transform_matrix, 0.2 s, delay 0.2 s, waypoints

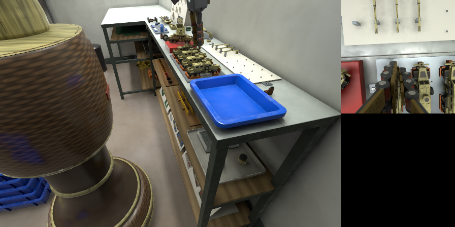R 582 194 847, 14 0 -99, -1 -100 0, 2. Base. Camera 303 -500 1052, 16 77 -62, 97 -23 -4
matrix: 0.989 -0.013 0.145 0.582 -0.013 -1.000 -0.004 0.194 0.145 0.002 -0.989 0.847; gripper: 0.002
base: 0.000 0.000 0.000

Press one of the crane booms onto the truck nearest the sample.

matrix: 0.989 -0.004 0.145 0.582 -0.004 -1.000 -0.002 0.193 0.145 0.001 -0.989 0.844; gripper: 0.000
base: 0.000 0.000 0.001
